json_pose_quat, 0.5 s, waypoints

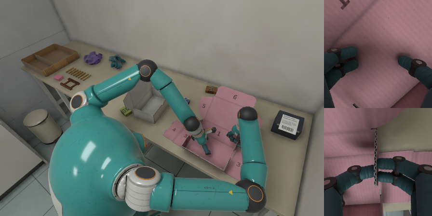R 562 -270 62, 10 1 -100, 22 -98 1, 0, tips 0 -10 129, 12 6 130, -12 5 131. L 468 -158 15, 35 -17 -92, -54 -84 -5, 60, tips 0 39 138, 12 -38 139, -12 -38 139. Base. Camera 19 -471 855, 38 59 -71, 78 -61 -10
{"right": {"position": [0.562, -0.270, 0.062], "rotation": [0.001, -0.993, -0.111, -0.049], "gripper": 0.000, "thumb": [0.000, -0.010, 0.129], "index": [0.012, 0.006, 0.130], "middle": [-0.012, 0.005, 0.131]}, "left": {"position": [0.468, -0.158, 0.015], "rotation": [0.032, 0.938, -0.283, 0.196], "gripper": 0.060, "thumb": [0.000, 0.039, 0.138], "index": [0.012, -0.038, 0.139], "middle": [-0.012, -0.038, 0.139]}, "base": [0.000, 0.000, 0.000]}

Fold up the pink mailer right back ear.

{"right": {"position": [0.538, -0.275, 0.053], "rotation": [0.033, -0.966, -0.109, -0.233], "thumb": [0.000, 0.001, 0.122], "index": [0.012, -0.005, 0.124], "middle": [-0.012, -0.005, 0.125]}, "left": {"position": [0.468, -0.156, 0.006], "rotation": [0.024, 0.939, -0.283, 0.195], "gripper": 0.063, "thumb": [0.000, 0.043, 0.140], "middle": [-0.012, -0.038, 0.140]}}
